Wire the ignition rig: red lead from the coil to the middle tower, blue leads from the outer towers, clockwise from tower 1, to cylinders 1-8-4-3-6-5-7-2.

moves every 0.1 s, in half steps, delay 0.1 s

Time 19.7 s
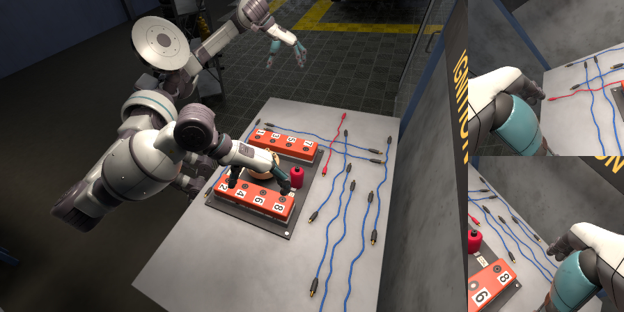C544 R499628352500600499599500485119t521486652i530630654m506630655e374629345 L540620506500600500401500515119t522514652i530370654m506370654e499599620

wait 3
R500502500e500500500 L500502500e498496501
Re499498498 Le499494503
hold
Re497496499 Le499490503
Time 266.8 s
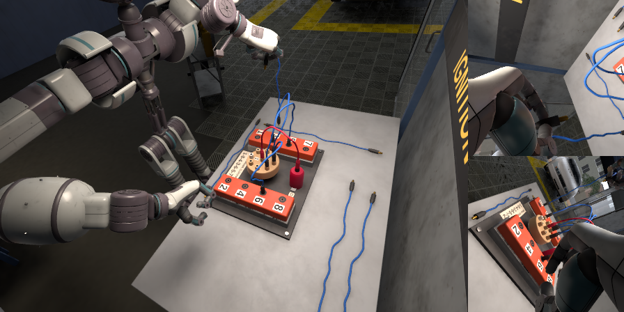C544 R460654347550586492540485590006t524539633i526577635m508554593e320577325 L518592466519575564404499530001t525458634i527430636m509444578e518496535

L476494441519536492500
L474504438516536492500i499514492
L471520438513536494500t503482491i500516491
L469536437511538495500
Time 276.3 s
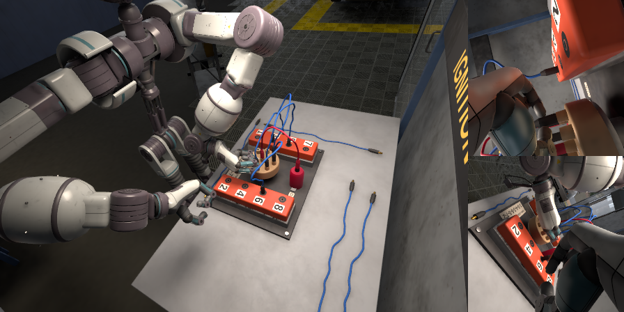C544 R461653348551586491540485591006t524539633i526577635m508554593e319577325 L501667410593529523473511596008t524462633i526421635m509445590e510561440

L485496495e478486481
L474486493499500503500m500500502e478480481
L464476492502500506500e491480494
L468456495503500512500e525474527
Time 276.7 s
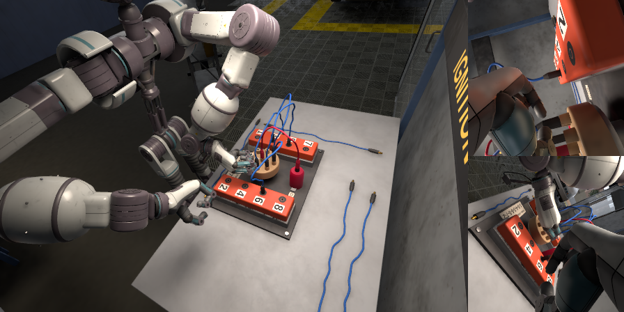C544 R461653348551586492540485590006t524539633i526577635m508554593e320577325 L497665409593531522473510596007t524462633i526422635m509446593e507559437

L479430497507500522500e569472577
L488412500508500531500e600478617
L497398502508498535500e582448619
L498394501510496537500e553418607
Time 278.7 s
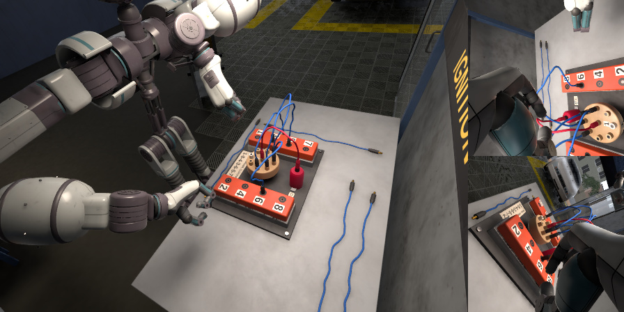C544 R460653347551586492540485590006t524539633i526577635m508554593e319577325 L490605412545582536478471593007t524461633i526422635m509446593e535530499

L537524557490532514500
L537526557490532514500e523556645
L536526555491532515500e511556645
L535524554493532514500e501558645
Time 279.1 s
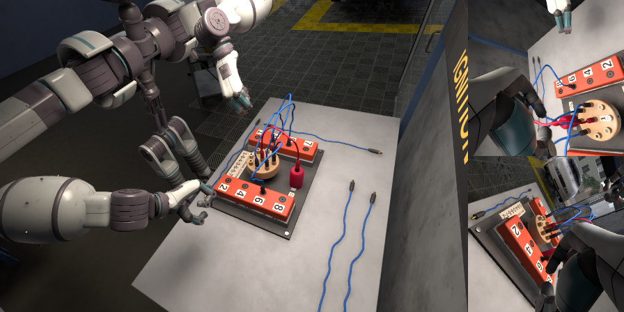C544 R461653348551586492540485591006t524539633i526577635m508554593e319577325 L497611423544588520502477597007t524461633i526422635m509446593e542541526

L536526555494532516500e491560640
L538524554495532515500
L539528556496532517500
L538526554495534515500
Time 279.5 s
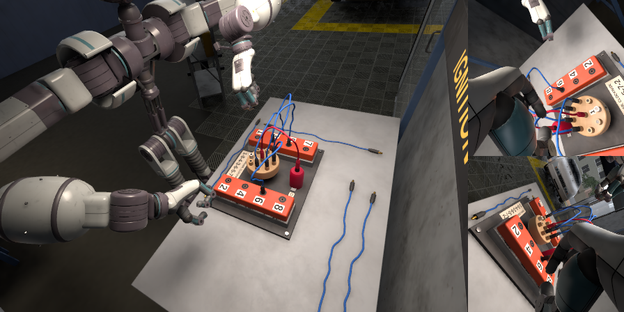C544 R461653348551586492540485591006t524539633i526577635m508554593e319577325 L504616433537593506527482595007t524461633i526422635m509446593e540553554

L539528556496534512500
L537530557495534508500
L538532559495534503500
L539532560493534500500e456528583
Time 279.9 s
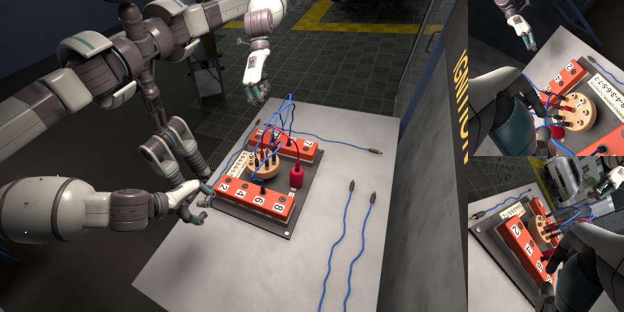C544 R461653348551586492540485591006t524539633i526577635m508554593e319577325 L511622445530595494551489586007t524461633i526422635m509446593e533563577

L539534563492534498500
L539536563490536495500
L537538564486536493500
L537540564483534492500
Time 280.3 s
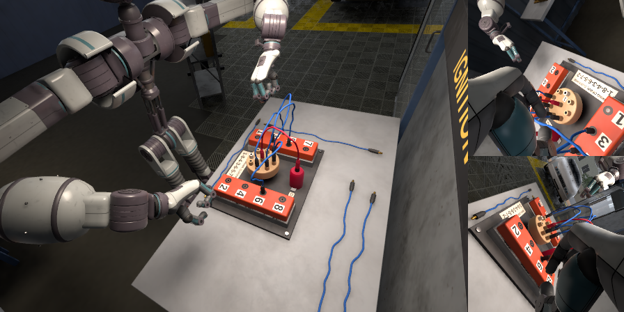C544 R461653348551586492540485591006t524539633i526577635m508554593e319577325 L519629457529593479571494571007t524461633i526422635m509446593e523570594

L536542563482534490500
L534544556481532489500
L532548549479530490500
L527552542479530490500
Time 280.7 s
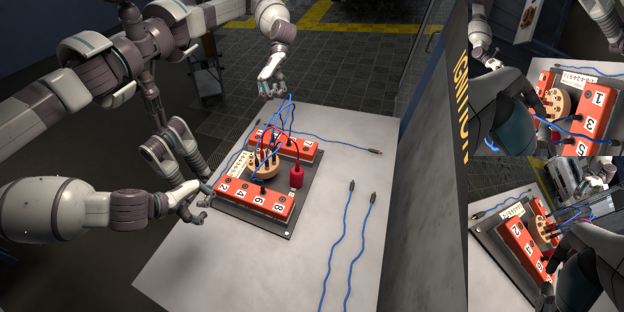C544 R461653348551586492540485591006t524539633i526577635m508554593e319577325 L526637469528587459585498553007t524461633i526422635m509446593e511575608

L524558537478530488500
L520560530475528487500
L515564523474526489500
L512566518472524490500
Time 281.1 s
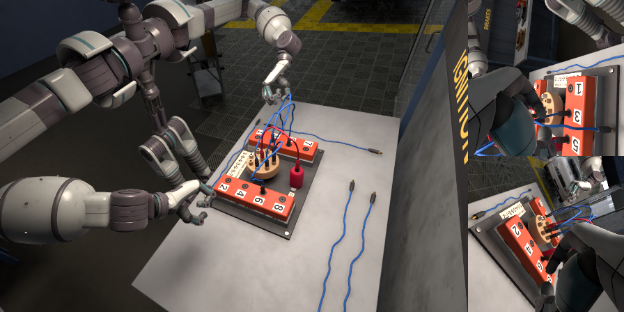C544 R461653348551586492540485591006t524539633i526577635m508554593e319577325 L531649475524576440594499535007t524461633i526422635m509446593e505578614

L511570514470524491500e502516496
L509568511472522490500e508518490
L509546506480516491500e510514489
L502524503490508495500
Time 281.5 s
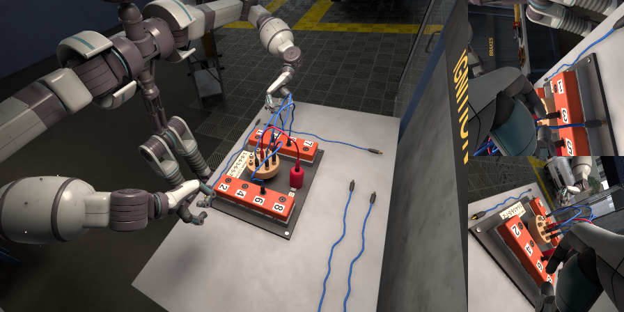C544 R461653348551586491540485591006t524539633i526577635m508554593e319577325 L533662477517560422598498520007t524461633i526422635m509446593e504582614

L501510502494504499500
L500510500496504498500
L501510502496504498500
L503512501496504501500
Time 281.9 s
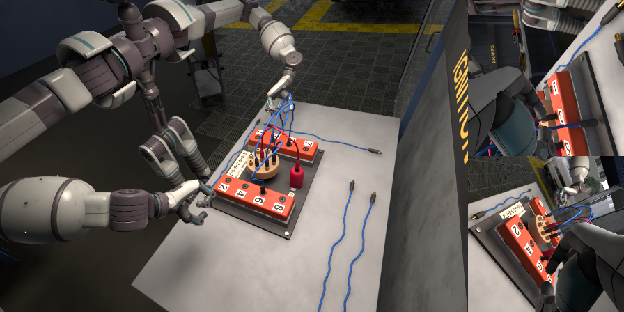C544 R461653348551586491540485591006t524539633i526577635m508554593e319577325 L533664477515556419599497516007t524461633i526422635m509446593e505584613

L504512502496504501500
L501510502494504499500
L501510502494504499500
L499512498496504498500e497522499
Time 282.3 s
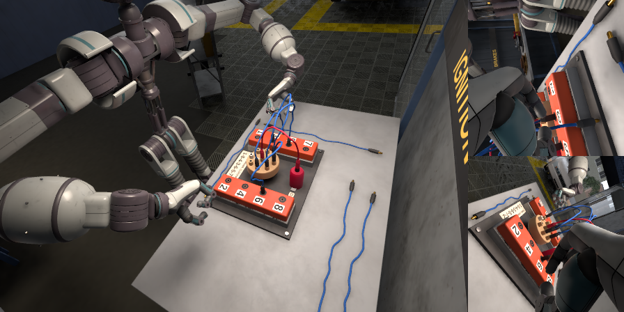C544 R461653348551586491540485591006t524539633i526577635m508554593e319577325 L533667477513553416599498513007t524461633i526422635m509446593e506585612

L501512497497504499500e494534499
L501512502496504501500e489538502
L503510505494504499500e486536504
L501514502494504499500e486540504
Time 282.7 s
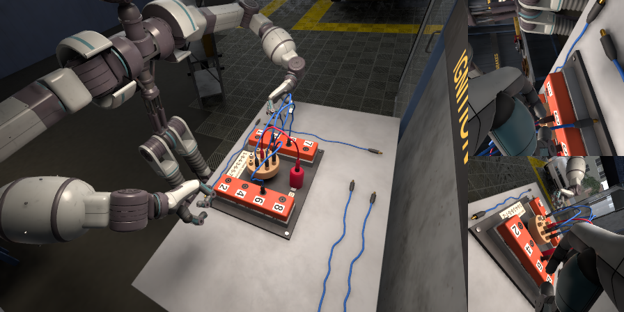C544 R461653348551586491540485591006t524539633i526577635m508554593e319577325 L533669477510551414599498510007t524461633i526423635m509446593e505590612

L501512497494504499500e487546502
L502516499e484550501
L504514499494502499500e483546499
L502514499494502499500e484544498
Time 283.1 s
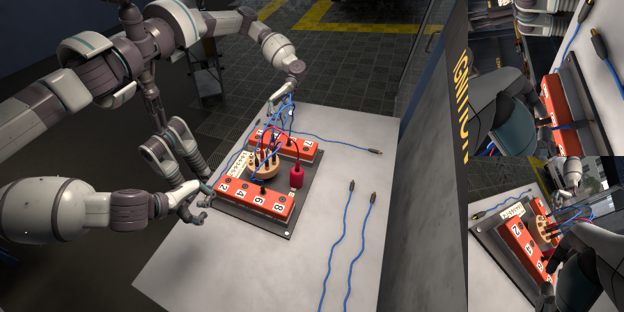C544 R461653348551586492540485591006t524539633i526577635m508554593e319577325 L534672477508548413600497508007t524461633i526422635m509446593e502600613

L501516497494504499500e483546496
L500518500496504501500e485546495
L503510498494502499500e484544494
L500518500497502499500e485548491
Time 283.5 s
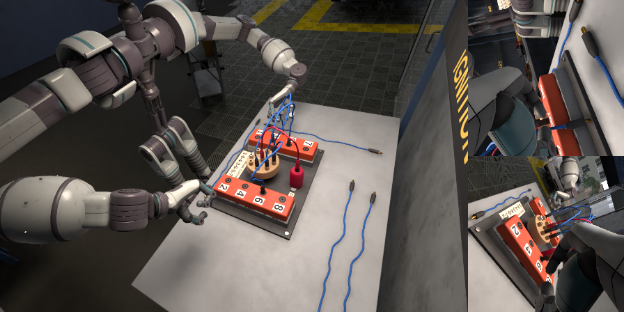C544 R461653348551586491540485591006t524539633i526577635m508554593e319577325 L534674477506544410600497505007t524461633i526422635m509446593e499609612

L501520494494504499500e482556488
L502534489493504500500e478576476
L501536487494504499500e478572476
L502520492497502499500
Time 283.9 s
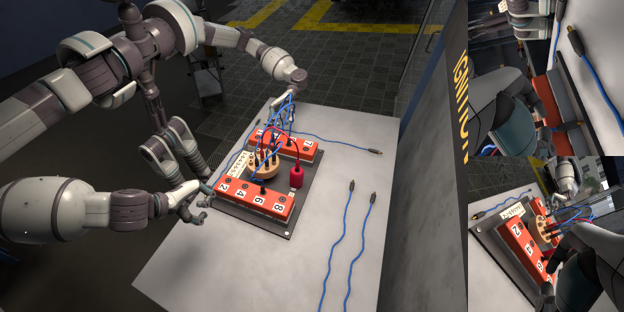C544 R461653348551586491540485591006t524539633i526577635m508554593e319577325 L534680475503540409600497502007t524461633i526422635m509446593e495622609

hold
L500500500
hold
hold
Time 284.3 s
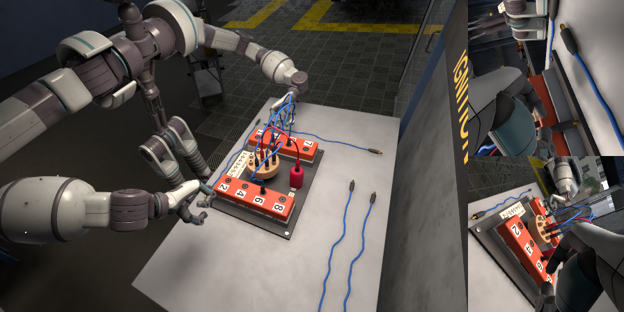C544 R461653348551586491540485591006t524539633i526577635m508554593e319577325 L534681475503540408600497502007t524461633i526422635m509446593e493627607

L499512491e492526488
L500526481499500503500e485552477
L500534474498500504500e480568465
L500532471498500504500e482564464
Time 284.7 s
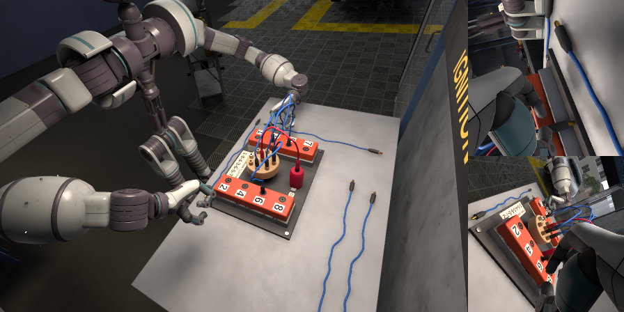C544 R461653348551586492540485590006t524539633i526577635m508554593e320577325 L534685473502539408600498502007t524461633i526422635m509446593e492632605

L500520471e489546469
L499510472e499526477
L500500478500498500500e505512485
L499500484e503506491
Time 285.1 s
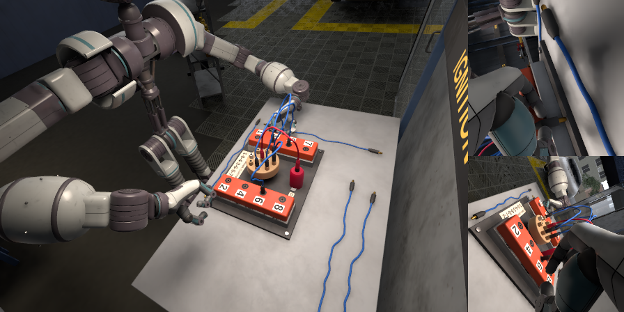C544 R461653348551586491540485591006t524539633i526577635m508554593e319577325 L534688467502538408600499502007t524461633i526422635m509446593e490642598

hold
hold
hold
hold
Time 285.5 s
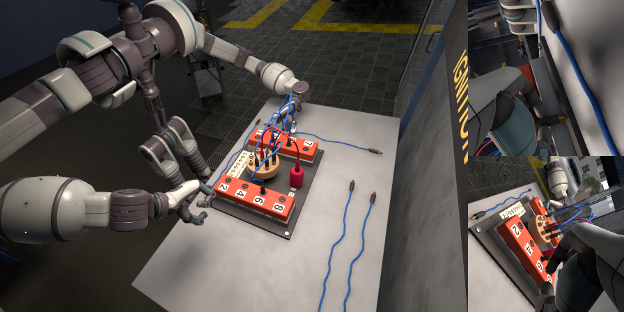C544 R461653348551586491540485591006t524539633i526577635m508554593e320576325 L534688465502539408600500502007t524461633i526422635m509446593e490642597

hold
hold
L499500498
hold
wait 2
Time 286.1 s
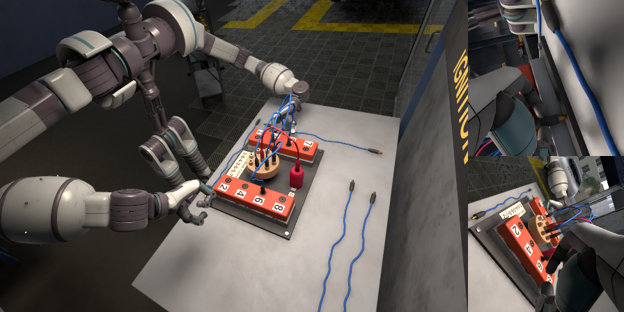C544 R461653348551586491540485591006t524539633i526577635m508554593e320576325 L534688465502538408600500502007t524461633i526422635m509446593e490643597

Lt500497500i500503500
Lt501496500i501505500
hold
Lt501500500i500505500
Lt501491496i501510495m500500498
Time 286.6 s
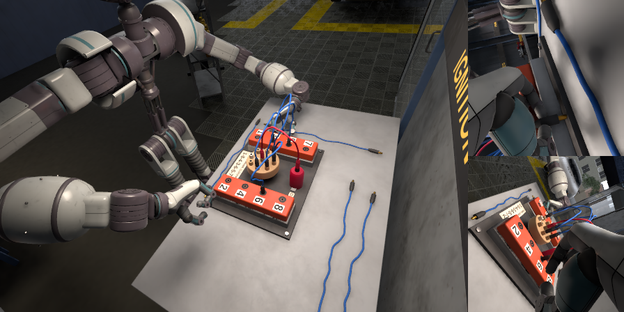C544 R461653348551586491540485591006t524539633i526577635m508554593e320576325 L534688465502538408600500502003t524459633i527426636m509446593e490643597

Lt503479489i504519488m500501496
Lt504470482i506526481
Li506525482m500500496
Lt505472483i506526482m500500496
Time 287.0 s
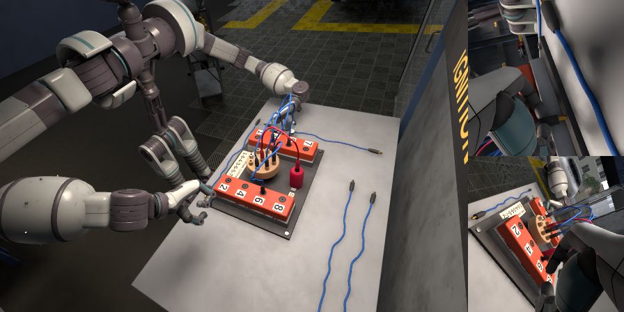C544 R461653348551586491540485591006t524539633i526577635m508554593e320576325 L534688465502539408600500502000t524457632i527428634m509446590e490643597

Li506526483m500500496
Lm500500496
Lt505472483m500500496
hold
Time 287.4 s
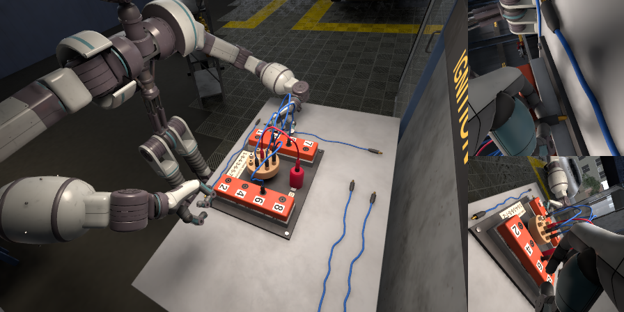C544 R461653348551586491540485591006t524539633i526577635m508554593e320576325 L534688465502538408600500502000t524456632i527428634m509446585e490643597

L500492500m500500496
L500480500
L506468498500504500500
L520462494501508502500m500498498
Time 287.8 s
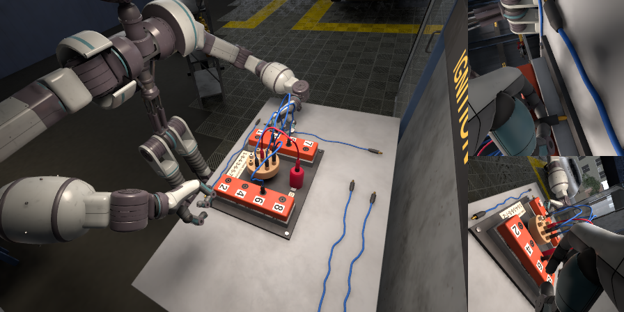C544 R461653348551586491540485591006t524539633i526577635m508554593e320576325 L534686465502538408600499502000t523456632i527428634m509446580e490642598

L543462486503514505500
L566468476506520506500
L579470463509524506500e583504401
L579466453509526506500e588496386
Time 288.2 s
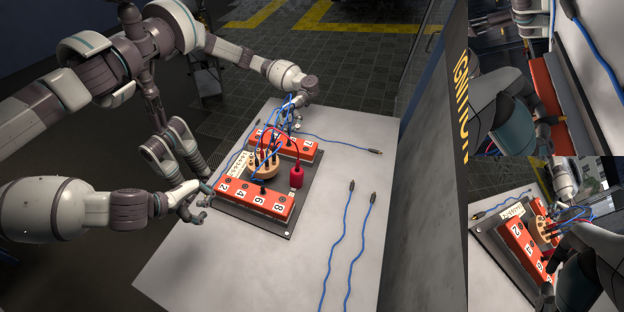C544 R461653348551586491540486591006t524539633i526577635m508554593e320576325 L541679463493540409600502493000t523456632i527428634m509444579e498642589

L568462444509526506500e582492380
L552458437508524505500e571488382
L531462430508520505500e559488393
L515462424505518504500
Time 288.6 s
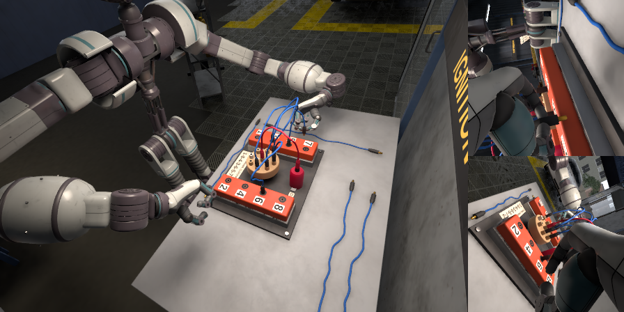C544 R461653348550586491540486590006t524539633i526577635m508554593e320576325 L555672453475544414597507475000t523456632i527428634m509444579e515641565

L499466425502516503500
L488472427501514504500
L481482438498512504500
L478490448497510502500
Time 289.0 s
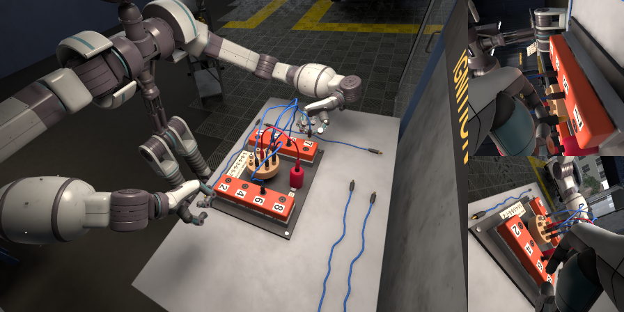C544 R461653348551586491540485591006t524539633i526577635m508554593e320577325 L555664438463545419593511464000t523456632i527428634m509444579e522640547

L481496467e504500476
L490496485498502501500
hold
hold
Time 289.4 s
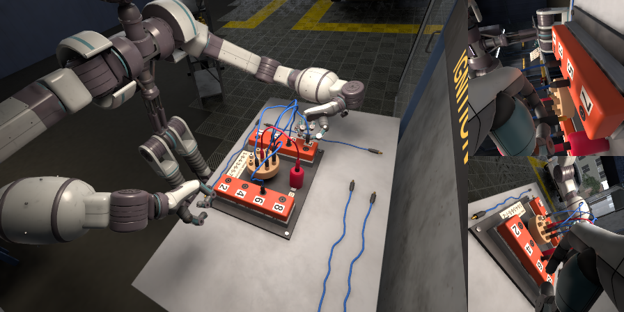C544 R461653347551586491540485591006t524539633i526577635m508554593e319577325 L552663430458543420591511459000t523456632i527428634m509444579e524640540

hold
hold
L499508498502500503500
L499518498504500507500
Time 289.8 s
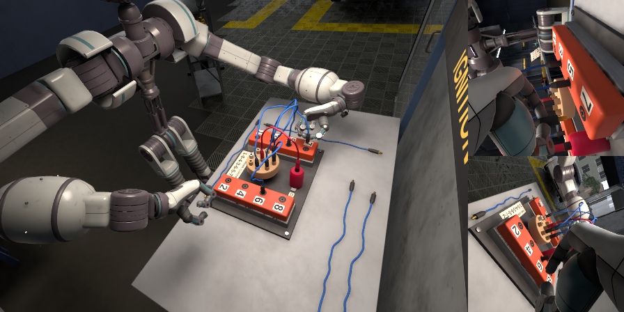C544 R461653348551586491540485591006t524539633i526577635m508554593e320577325 L552663430458542420590511459000t523456632i527428634m509444579e524640540

L497526499504500507500
L499526498
L499526498503500501500
L499522498
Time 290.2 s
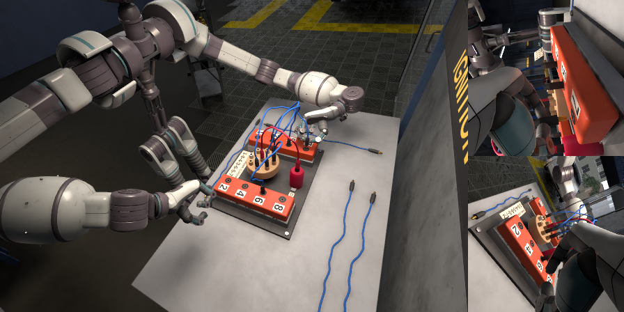C544 R461653348551586491540485591006t524539633i526577635m508554593e320577325 L551668430457543421590516459000t523456632i527428634m509444579e523641538

L500516500
L500510500
hold
L500502500t507472483
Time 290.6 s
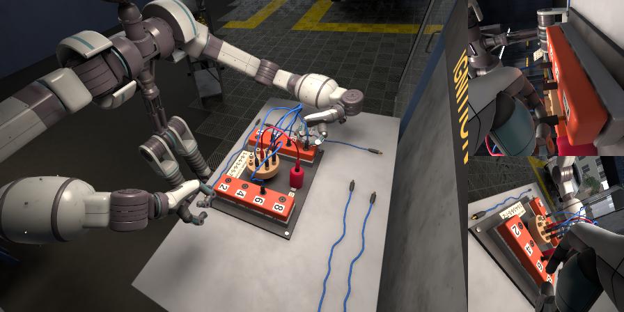C544 R461653348551586491540485591006t524539633i526577635m508554593e319577325 L551671430457543421590516459000t523456632i527428634m509444579e522642537

hold
hold
L500506500501500502500
L503508501
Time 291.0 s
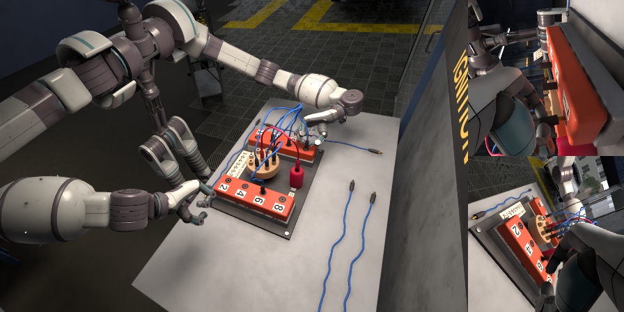C544 R461653348551586491540485591006t524539633i526577635m508554593e319576325 L551671430457543421590516459000t523456632i527428634m509444579e522642537

L503512501502500503500
L502514499
L502516499502500503500
L503514498
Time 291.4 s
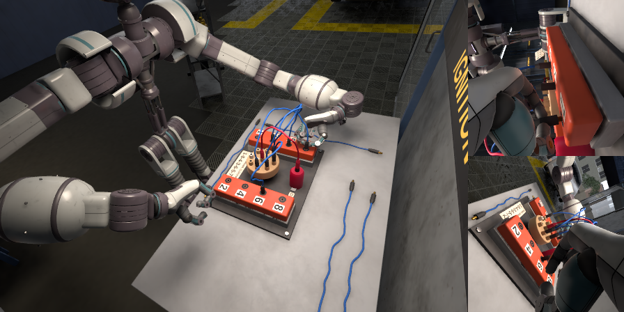C544 R460653348551586492540485590006t524539633i526577635m508554593e320576325 L551672430456543421590518460000t523456632i527428634m509444579e522643536

L504518499
L502522499
L502524499t506473483i506527482
L503528498
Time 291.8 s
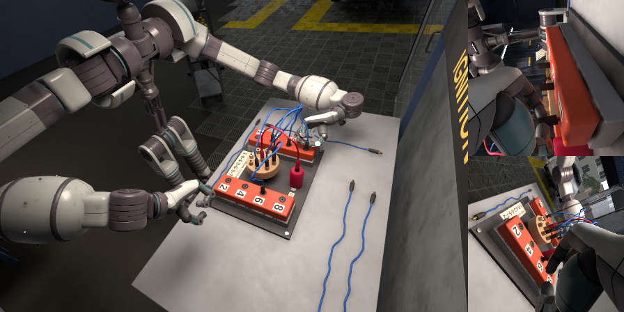C544 R460653348551586491540485591006t524539633i526577635m508554593e320576325 L551673430456543422590519460000t522455632i527428634m509444579e522643535

L503530498
L503530498
hold
hold
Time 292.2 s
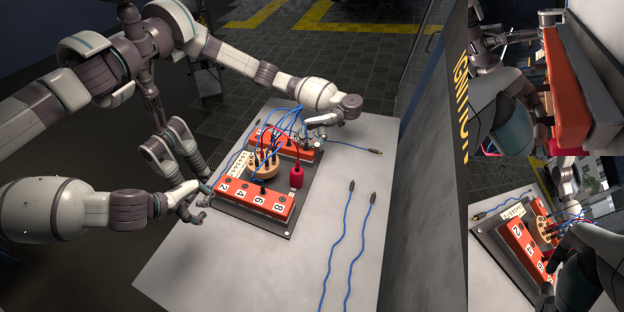C544 R460653348551586492540485591006t524539633i526577635m508554593e320576325 L551675430456544422590519460000t518454631i527427634m509444579e522643534

hold
L504508495e503498501
L504498495e504496502
L504496495e503498501
L504498495498500501500e501498497
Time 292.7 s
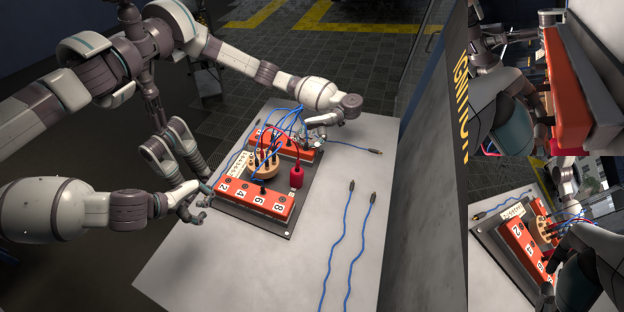C544 R460653348551586492540485591006t524539633i526577635m508554593e320577325 L551675430456544422590519460000t519454631i527427635m509444579e522643536

hold
hold
L502500499500500500500
hold
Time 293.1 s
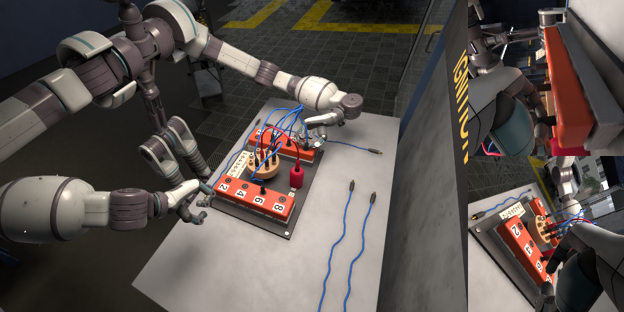C544 R461653348551586491540485591006t524539633i526577635m508554593e319577325 L551675430456543421590519460000t520455632i527427635m509444579e522643536

hold
hold
L500500500
hold
hold
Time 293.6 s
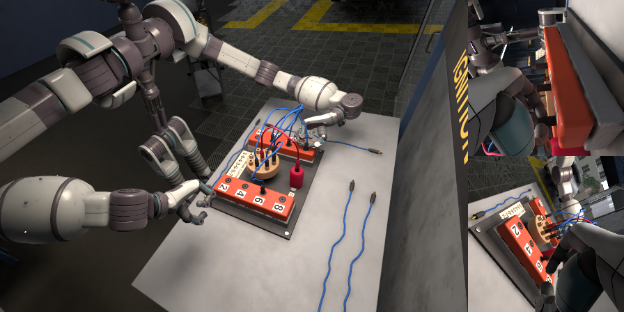C544 R461653348551586491540485591006t524539633i526577635m508554593e319577325 L551675430456543421590519460000t520455632i527428635m509444579e522643536

hold
hold
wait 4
R518504498502508506500 L502500499t505484492i503516491
R537506498502516511500 L505502497t500498499i500502499
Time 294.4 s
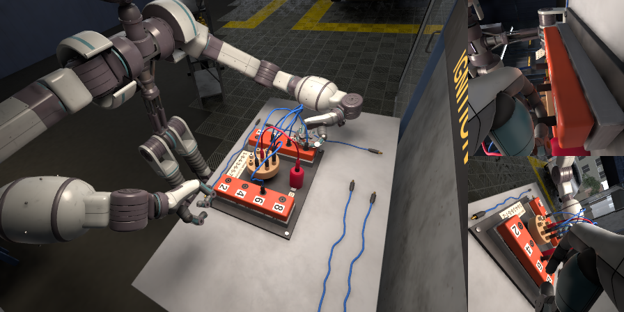C544 R461653348550586491540485590006t524539633i526577635m508554593e319577325 L551675430456543421590519460000t520455632i528428635m509444579e522643536

R558510498504522517500 L505502497498502501500t500501500i499500500
R571512499506526520500 Li497500500
R581512500508530519500 L508498505t500501500
R584512505508530519500 L514490517t500501500i500501499
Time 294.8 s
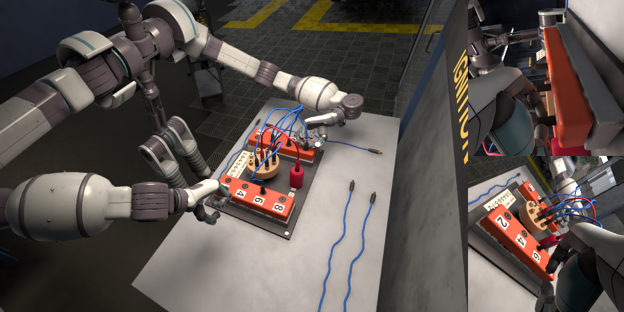C544 R473655347537592487556488582006t524539633i526577635m508554593e332574319 L552675430455542421589519459002t520456632i527425636m509444579e522643535

R585514509510530520500e619470470 L521478532502496499500t500504500i500499498
R588516514510530520500 L527468545503494498500
R593518518509532518500 L536454560508488497500m500500501
R596518523511532517500 L541438567509482496500t502502501i499499501m500501507e507464574
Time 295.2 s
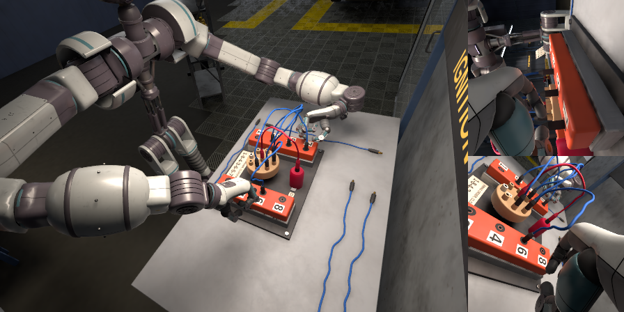C544 R490658349521597488574492567006t524539633i526577635m508554593e356568313 L556670437458544421591519462005t520459632i527423634m509444579e523641540

R598518522513532516500 L545428573512478492500t503501501m500502509
R598518522514532515500 L546424575512476492500t503501501m500502509
R596522523516532514500e621488510 L546426575513476494500m500500507
R595522522517532511500e615492516 L545426573514476496500t502500500m500500505
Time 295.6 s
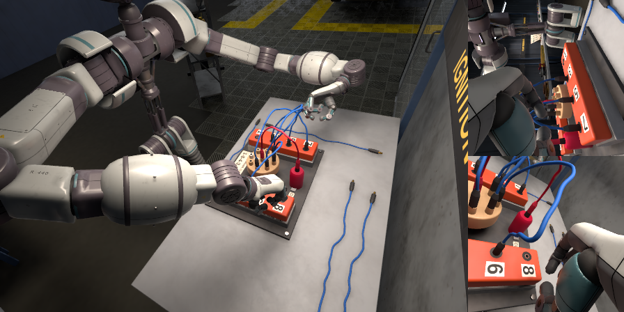C544 R510662354507600495588496547006t524539633i526577635m508554593e383564312 L566655452474553420596517479006t523461633i526423635m509446588e524633556

R595522522517532511500e607498519 L546426570514476496500
R595526524518534510500e603506523 L542432568515474497500m500500502
R592528528517534508500 L528450558514474500500
R592526528518534505500 L516462547514472500500
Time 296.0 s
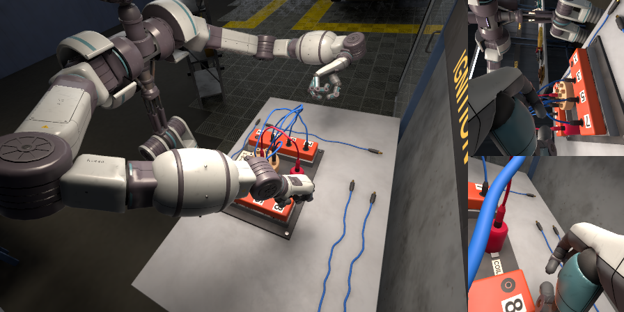C544 R530668360499600508597499525006t524539633i526577635m508554593e406563316 L576641467490563423599515499006t524461633i526423635m509446592e524624571

R589532530518534502500 L498484534517472504500
R588538533517534501500e583524532 L487498525516470506500
R589536535518534498500e581524536 L474514515514470507500e469482563
R588536536518534498500e574534538 L465526508514468510500e466482565
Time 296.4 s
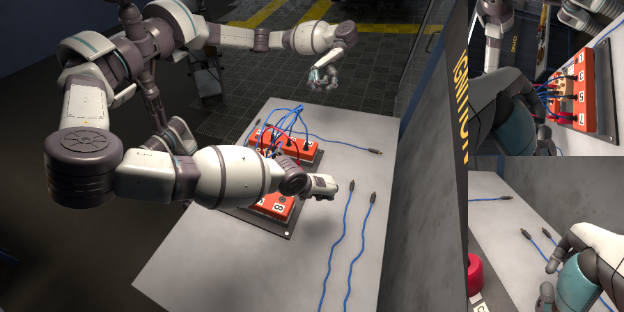C544 R548674367499598521600501501006t524539633i526577635m508554593e425568323 L576639474504572430596517522006t524461633i526423635m509446593e520618583

R586536537519536497500e566544536 L458530506514468510500
R586538537518536495500 L455532508515468512500
R584542538517536494500 L453532509513468513500
R585540535516536492500 L455532508511470514500
